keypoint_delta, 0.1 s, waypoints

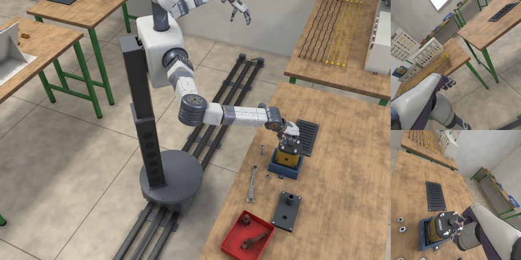R 361 1154 1016, 0 100 0, 91 0 41, 4, tips 15 34 124, 15 60 126, 7 45 63, -10 42 56, -22 42 51. L 254 1155 2054, 0 100 0, -92 0 39, 96, tips 15 10 123, 21 -103 125, 4 -104 126, -13 -104 122, -29 -103 103. Base. Camera 1372, -2 73 69, 100 3 0

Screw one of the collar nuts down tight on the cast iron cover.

R499526500504501502495501498t501514496i502486494m500500500r500500500l501500500 L502500500496498500496501500t500500500i501500501m500500500r500500500l500500500 B500500501
